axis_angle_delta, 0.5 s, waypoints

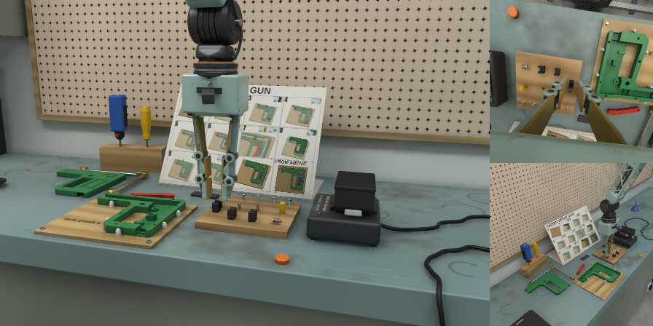R 800 -101 69, 0 0 -100, 1 100 0, 30. Camera -65 -395 349, 94 25 -24, 26 -97 1

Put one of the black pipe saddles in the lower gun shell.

position: 0.0 0.0 -1.4; rotation: 0.04 -0.16 0.99 0.5; gripper: 2.4
